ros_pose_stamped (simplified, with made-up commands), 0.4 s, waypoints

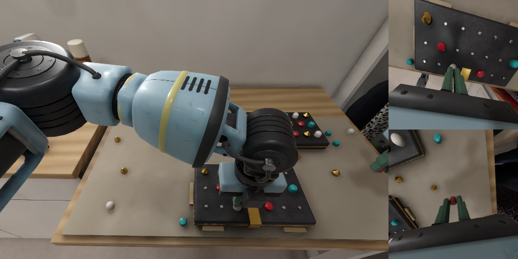R 427 -473 92, 0 1 -100, -9 -100 -1, 18. L 346 -102 79, 0 0 -100, -2 -100 0, 5. Base. Head 0 46. Camera 183 0 478, 70 0 -72, 0 -100 0
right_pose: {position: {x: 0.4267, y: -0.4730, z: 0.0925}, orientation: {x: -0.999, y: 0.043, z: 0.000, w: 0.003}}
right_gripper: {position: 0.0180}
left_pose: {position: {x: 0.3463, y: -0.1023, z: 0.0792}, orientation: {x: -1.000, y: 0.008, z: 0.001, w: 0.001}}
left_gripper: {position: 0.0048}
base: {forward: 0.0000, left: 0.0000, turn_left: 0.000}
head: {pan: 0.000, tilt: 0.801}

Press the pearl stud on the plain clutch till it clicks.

right_pose: {position: {x: 0.4219, y: -0.4363, z: 0.0929}, orientation: {x: -1.000, y: 0.001, z: -0.001, w: 0.002}}
right_gripper: {position: 0.0000}
left_pose: {position: {x: 0.3462, y: -0.1022, z: 0.0732}, orientation: {x: -1.000, y: 0.008, z: 0.002, w: 0.001}}
left_gripper: {position: 0.0000}
